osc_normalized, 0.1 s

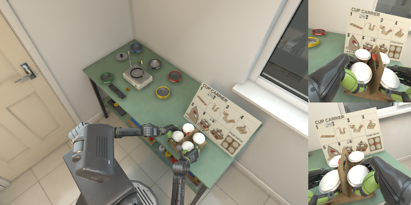R 507 -43 84, 30 65 -70, 91 -42 0, 60, tips 15 9 124, 21 84 125, 4 84 125, -13 79 122, -27 81 109. L 506 46 85, 30 -65 -70, -91 -42 0, 60, tips 15 -11 124, 21 -86 125, 4 -85 125, -12 -81 121, -28 -84 109. Base. Camera 56 -347 1266, 34 48 -81, 79 -61 -3

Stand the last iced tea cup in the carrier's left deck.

[0.000, 0.000, 0.000, 0.000, 0.000, 0.000, 0.06, 0.000, -0.045, 0.006, 0.006, 0.027, 0.002, 0.005, 0.018, 0.003, -0.007, 0.003, 0.001, 0.000, 0.000, 0.000, 0.000, 0.001, -0.004, 0.000, 0.000, 0.000, 0.07, 0.000, 0.034, 0.012, 0.001, -0.016, 0.009, 0.001, -0.009, 0.004, -0.003, -0.010, 0.003, 0.000, 0.000, 0.000, 0.000, 0.000, 0.000]
